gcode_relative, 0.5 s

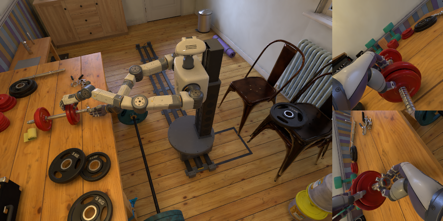R 763 48 850, 100 4 1, 4 -70 -71, 39, tips 15 26 124, 21 76 125, 4 84 124, -12 76 122, -28 78 109. L 874 47 919, 43 -8 -90, -89 12 -43, 39, tips 15 -15 124, 21 -70 125, 4 -68 125, -13 -66 122, -28 -67 109. Base. Camera 375 1038 1806, -10 -66 -74, -98 20 -6

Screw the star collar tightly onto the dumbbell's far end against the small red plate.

T1 G91 G1 X3.5 Y0.5 Z0.2 A0.0 B0.0 C0.0 S24.4
T1 M100 (thumb) -0.9 -0.1 0.1
T2 G91 G1 X0.0 Y0.0 Z0.0 A0.0 B0.0 C0.0 S24.2
